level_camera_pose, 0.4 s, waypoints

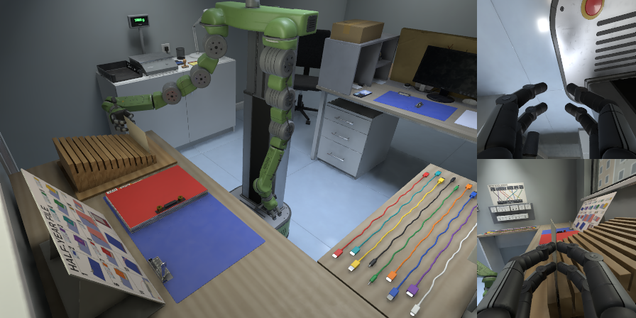R -495 602 1185, 56 1 -83, -83 7 -56, 0, tips 18 -7 146, 18 6 147, -18 6 146, -18 -7 146. L 211 1171 1223, 31 94 16, -49 2 87, 29, tips 18 23 146, 18 -22 147, -18 -22 147, -18 22 147. Base. Camera 1576, 1 55 84, 100 -1 0
R376650546556501417417507444000t500500500i500500500m500500500r500500500 L553793556531594516451502587029t500500500i500500500m500500500r500500500 B500500500

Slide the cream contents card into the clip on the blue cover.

R376647546t500526483i500462472m500463473r500537473 Lt500500501i500499500m500499500r500501500
